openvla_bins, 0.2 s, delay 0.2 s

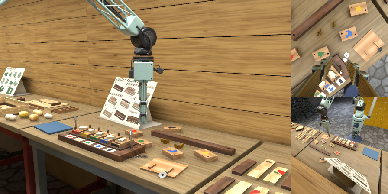R -11 87 1236, -1 99 16, 3 16 -99, 54. Base. Camera 1306, -1 -98 -17

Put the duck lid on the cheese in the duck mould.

164 142 122 129 93 123 78 128 128 128
